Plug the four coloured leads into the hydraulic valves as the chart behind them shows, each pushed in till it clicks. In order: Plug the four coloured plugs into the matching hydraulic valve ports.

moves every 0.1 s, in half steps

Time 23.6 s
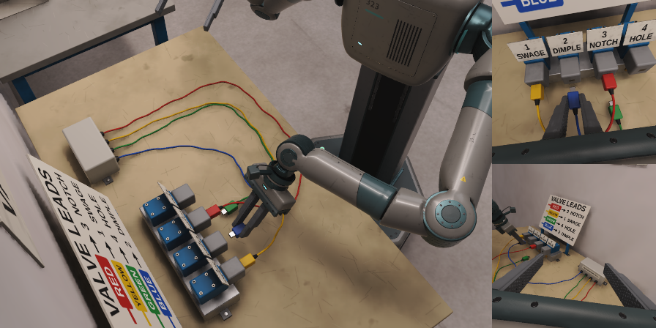C557 R453734508464528411407492536128e515787592 L492792383452582469446500584023e598735363

L488498492
L484498490
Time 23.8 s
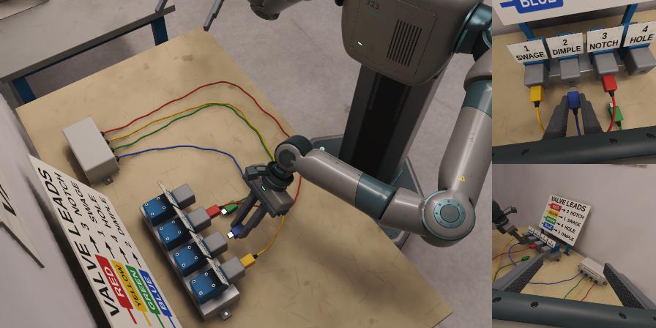C557 R453734508463528411407492536128e515787592 L490792382452582469446500584023e598735363

L485498489
L487498490
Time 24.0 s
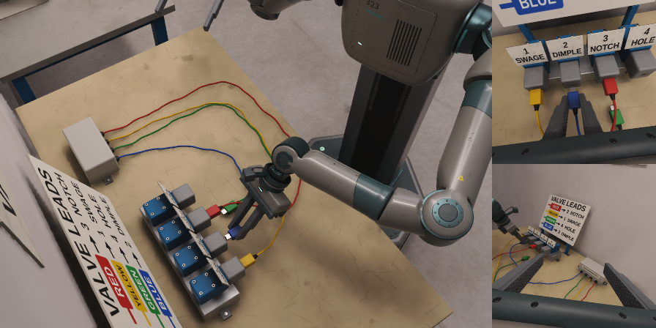C557 R453734508463528411407492536128e515787592 L489792381452582469446500584023e597735363

L488496489
L487496490
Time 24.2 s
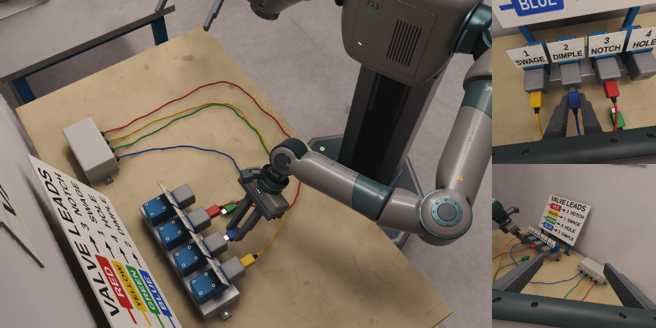C557 R453734508463528411407492536128e515787592 L488791380452582469446500584023e596735363

L484496490
L480498485
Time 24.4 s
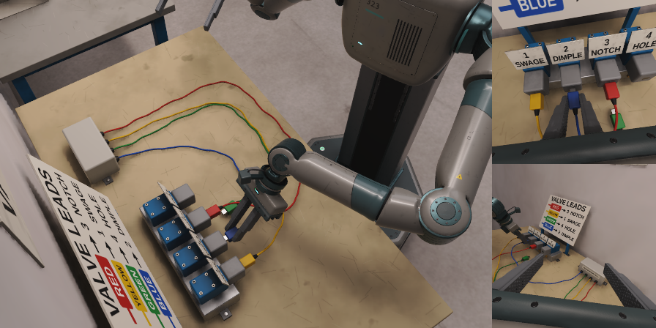C557 R453734508463528411407492536128e515787592 L487791380453582469446500584023e596735364

L476500483500498503500
L478500482e488494505
